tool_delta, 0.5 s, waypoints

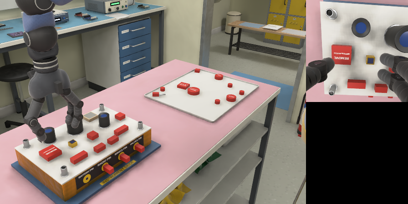R -272 463 735, 0 100 2, 65 -1 76, 77, tips 0 -51 176, 15 49 178, -15 49 178. Base. Camera 616, 0 46 89, 100 0 0

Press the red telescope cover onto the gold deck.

R499697472500499503501t500500500i500501500m500501500 B500500500
